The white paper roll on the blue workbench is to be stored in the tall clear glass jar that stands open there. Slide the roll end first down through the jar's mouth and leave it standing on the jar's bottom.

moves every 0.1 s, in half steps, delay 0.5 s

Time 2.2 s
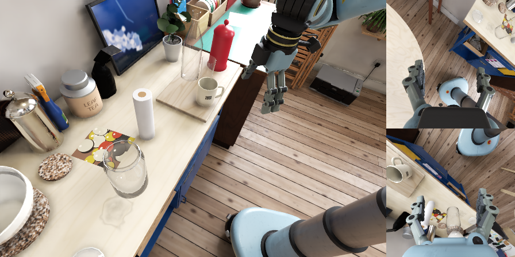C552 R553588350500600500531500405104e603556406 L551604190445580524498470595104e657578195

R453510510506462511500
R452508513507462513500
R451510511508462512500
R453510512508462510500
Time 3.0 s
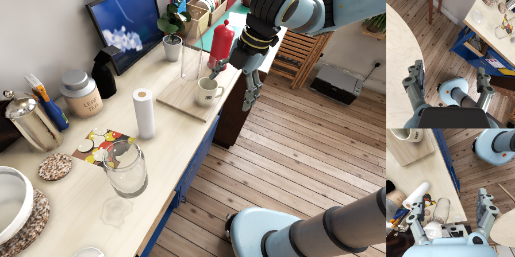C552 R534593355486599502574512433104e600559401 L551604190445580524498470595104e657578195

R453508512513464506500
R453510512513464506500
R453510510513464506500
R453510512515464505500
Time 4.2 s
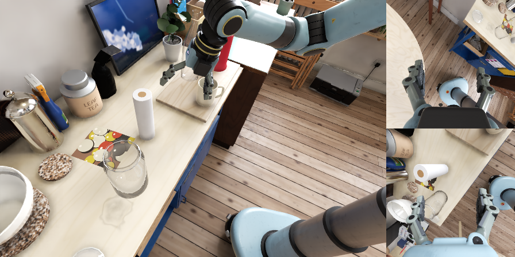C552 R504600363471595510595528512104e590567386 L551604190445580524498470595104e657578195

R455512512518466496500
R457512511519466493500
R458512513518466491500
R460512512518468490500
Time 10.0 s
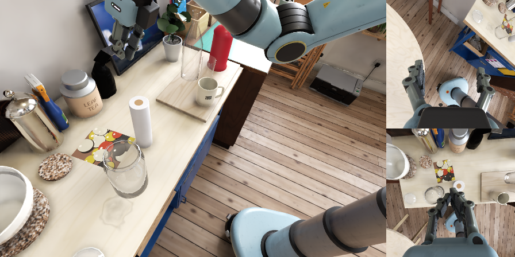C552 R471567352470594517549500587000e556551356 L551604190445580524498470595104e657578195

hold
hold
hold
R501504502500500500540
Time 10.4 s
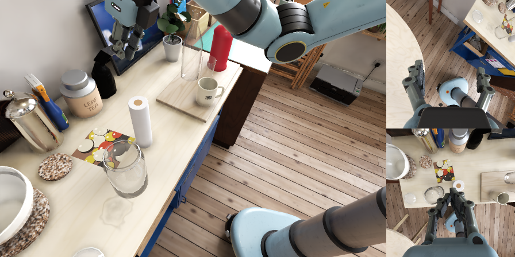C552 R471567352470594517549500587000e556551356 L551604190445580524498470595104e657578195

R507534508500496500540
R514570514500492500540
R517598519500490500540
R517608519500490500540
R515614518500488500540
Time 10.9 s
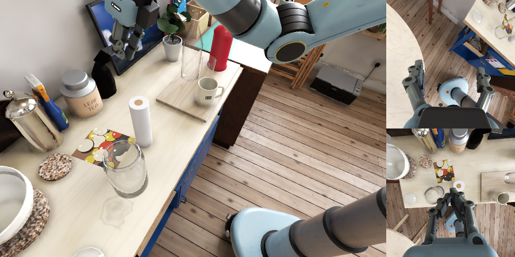C552 R471567352470594517549500587000e557552356 L551604190445580524498470595104e657578195

R512610521500488500540
R509594524500490500540
R506572528500492500500
R502540518
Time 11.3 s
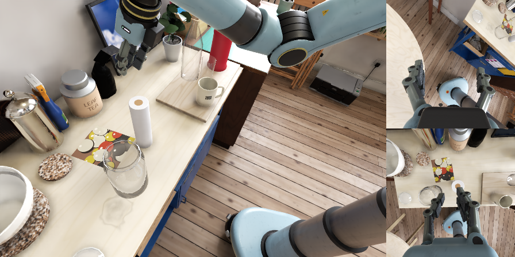C552 R474585356469594515543500590050e564559361 L551604190445580524498470595104e657578195

R503516508
R501502502
hold
R500498500
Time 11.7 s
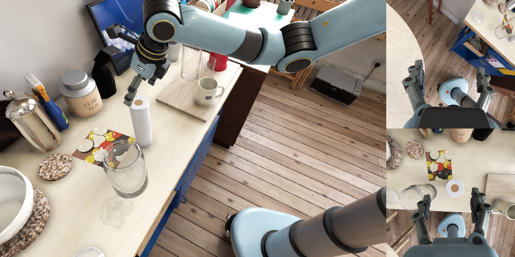C552 R475604360469594513537499593099e571564365 L551604190445580524498470595104e657578195

hold
hold
hold
R497510503500500500474
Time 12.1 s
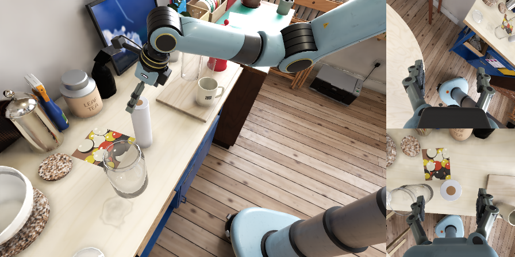C552 R475608362468594513536500593104e571564366 L551604190445580524498470595104e657578195

R493524505
R491532505499502503500
R491532505
R491528505
R493524505500500500460
R496514501500500500460
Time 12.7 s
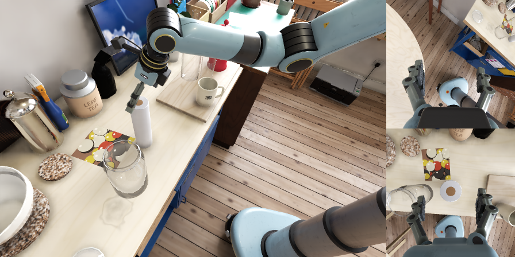C552 R474610362468594512536500593093e571564365 L551604190445580524498470595104e657578195

R498506501500500500460
R498500501500500500460
R500500500500500500490
R500500500500500500490
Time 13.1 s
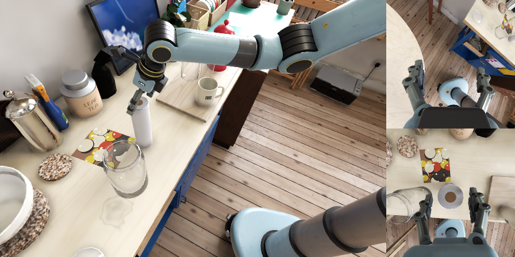C552 R472616363468594512537500593072e570564364 L551604190445580524498470595104e657578195

R500500500500500500490
R500500500500500500490
R502500499500500500490
hold
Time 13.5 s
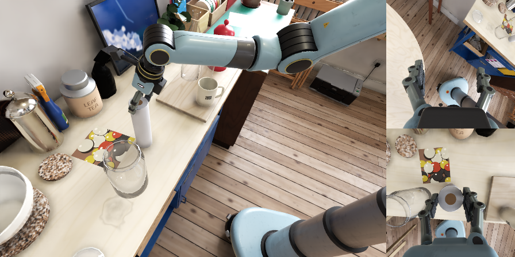C552 R472617363468594512537500593052e570563363 L551604190445580524498470595104e657578195

hold
R501500502
hold
R501488502
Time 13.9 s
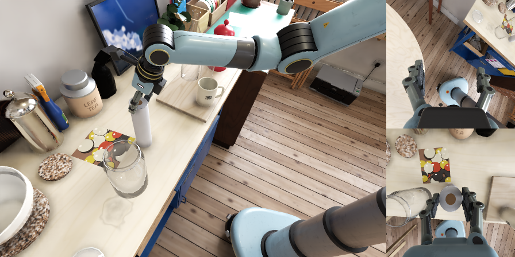C552 R472617363468594512537500593050e570563363 L551604190445580524498470595104e657578195

R500466500
R499434498
R499408498500498500500
R498394494500494500500
R498390488500492500500
R497390480500492500500
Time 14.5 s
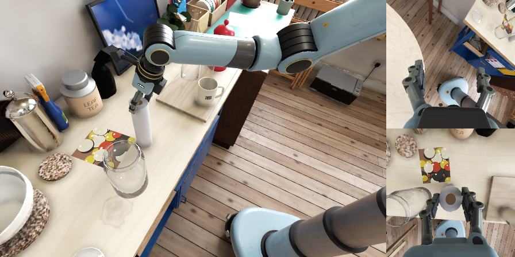C552 R472616363468594512537500593050e570563364 L551604190445580524498470595104e657578195

R496392472500492500500
R493398458500490500500
R493406443500488500500
R491418427500488500500
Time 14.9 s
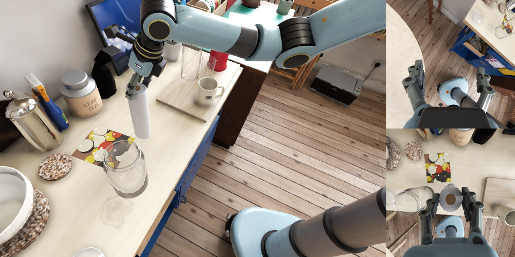C552 R472597362468594511534500594050e567560366 L551604190445580524498470595104e657578195

R488434413500486500500
R488456400500484500500
R488478394500484500500
R489494402500486500500
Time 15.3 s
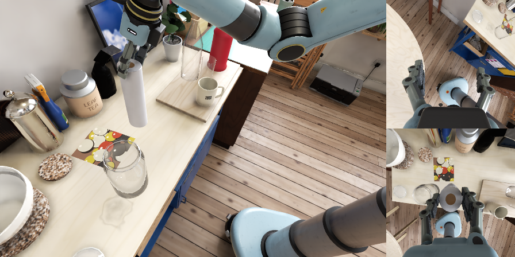C552 R471575355467594509528500596050e560554362 L551604190445580524498470595104e657578195

R492502422498488501500
R495504449498492501500
R498504475
hold
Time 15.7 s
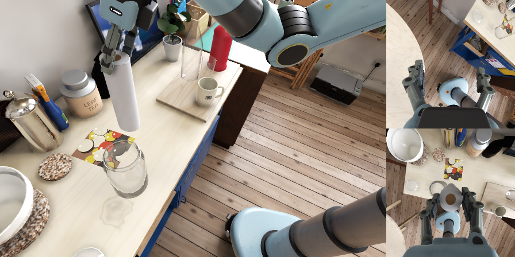C552 R469564337467594506518500598050e554550345 L551604190445580524498470595104e657578195

hold
R503498501501498502500
hold
R502498499500500500500
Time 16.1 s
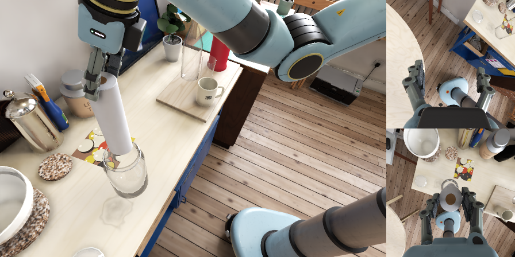C552 R467564322466594504511500599050e554549336 L551604189445580524498470595104e657578195

hold
R500502500
R500516500
R499532503
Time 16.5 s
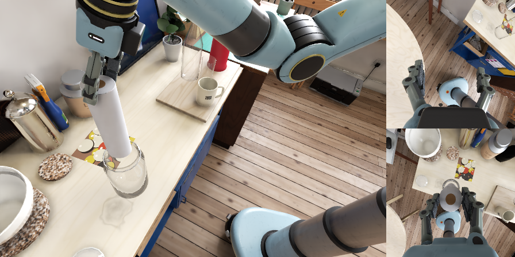C552 R467564322466594503510500600050e554549337 L551604190445580524498470595104e657578195

R501544502
R501554502
R502570499
R502586499
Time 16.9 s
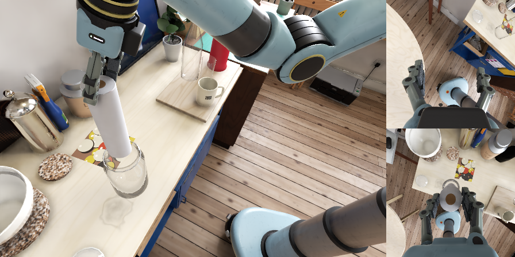C552 R467565322466594503510500599050e554549337 L551604189445580524498470595104e657578195

R502594499
R502598499
R502600499
R502596499
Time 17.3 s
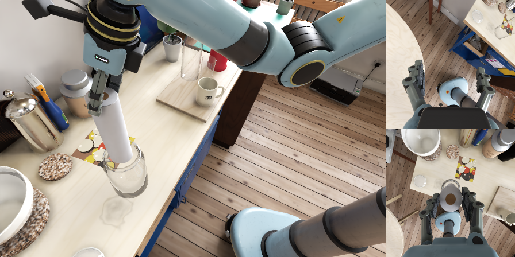C552 R466575322466594503510500599049e557554337 L551604190445580524498470595104e657578195

R503586501
R503572501
R503552501
R502532499
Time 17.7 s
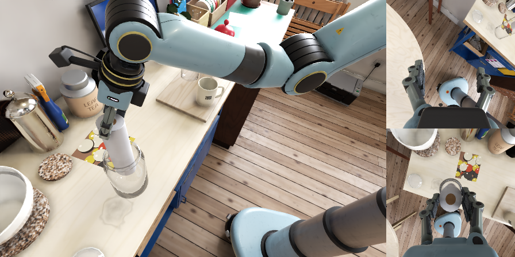C552 R466598322466594504510500599049e562559338 L551604190445580524498470595104e657578195

R502514499
hold
hold
R501500502500500500524
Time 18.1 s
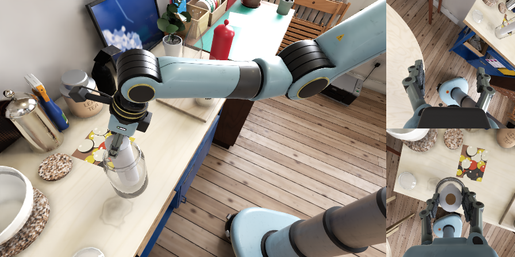C552 R466613322466594503510500599049e564560337 L551604190445580524498470595104e657578195

hold
hold
R500498500
hold
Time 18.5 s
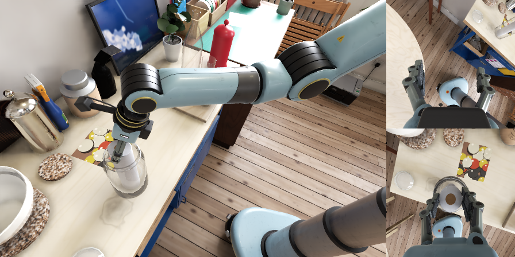C552 R466616322466594503510500599049e564560337 L551604190445580524498470595104e657578195

hold
R502486499500500500516
R504464501
R513440500500500500528
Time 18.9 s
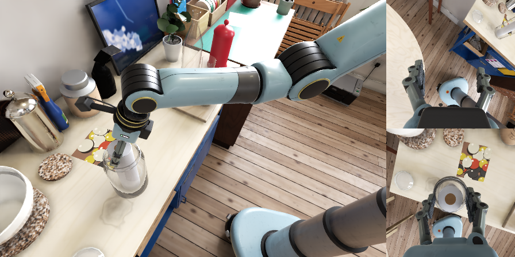C552 R466616322466594503510500599074e564560337 L551604190445580524498470595104e657578195

R525422498
R541418496
R556424495
R560440496
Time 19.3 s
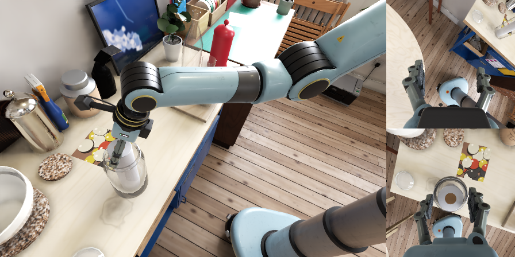C552 R467613322466594503510500599085e564561337 L551604190445580524498470595104e657578195

R554460496
R537480497
R518494498
hold
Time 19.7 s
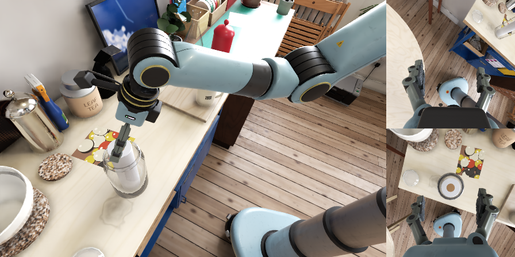C552 R475597321465594503510500599103e569565339 L551604190445580524498470595104e657578195

hold
hold
hold
hold
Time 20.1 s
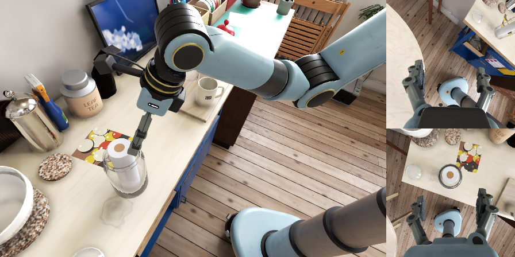C552 R483591320465594503510500599103e573568339 L551604190445580524498470595104e657578195

hold
hold
hold
hold
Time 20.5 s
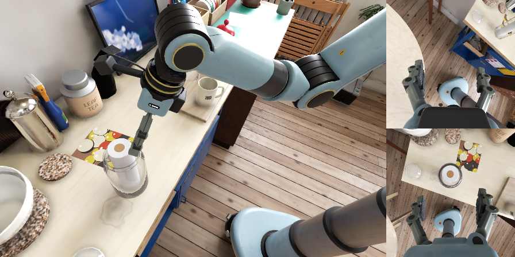C552 R483591320466594503510500599104e573568339 L551604190445580524498470595104e657578195

hold
hold
hold
hold
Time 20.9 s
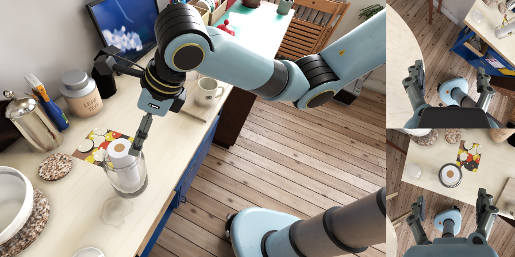C552 R483591320466594503510500599103e573568339 L551604190445580524498470595104e657578195

hold
hold
hold
hold
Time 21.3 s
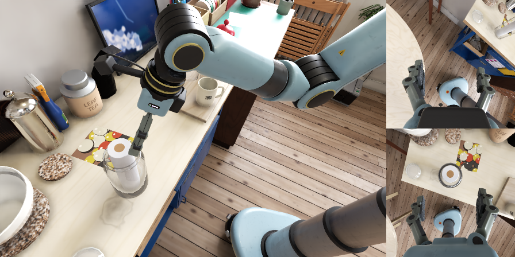C552 R483591320466594503510500599103e573568339 L551604190445580524498470595104e657578195

done
